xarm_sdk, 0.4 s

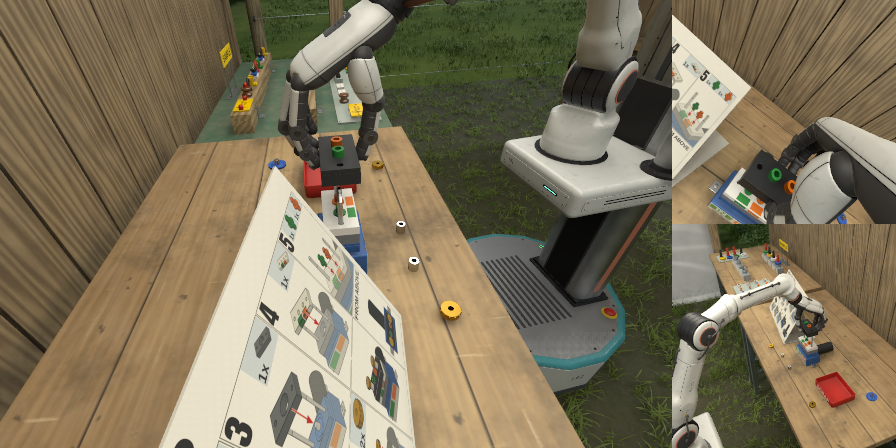R 744 233 204, -1 0 -100, 100 -9 -1, 50, tips 21 28 176, 30 100 178, 5 100 178, -18 99 172, -39 97 155. Camera 826 693 439, -12 -77 -63, -98 20 -6
arm.set_servo_cartesian([744.2, 232.8, 204.0, -179.5, -0.1, 85.0])
arm.set_gripper_position(315)
arm.move_thumb(21.2, 27.9, 176.5)
arm.move_index(30.2, 99.9, 178.3)
arm.move_middle(5.5, 99.5, 178.0)
arm.move_ring(-18.1, 98.6, 172.4)
arm.move_little(-39.3, 97.4, 155.3)

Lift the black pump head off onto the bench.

arm.set_servo_cartesian([690.5, 175.9, 208.5, -179.4, -0.1, 85.0])
arm.set_gripper_position(222)
arm.move_thumb(22.4, 50.6, 172.2)
arm.move_index(29.7, 85.6, 175.2)
arm.move_middle(5.7, 93.4, 176.4)
arm.move_ring(-17.8, 96.2, 172.3)
arm.move_little(-39.2, 97.9, 155.2)
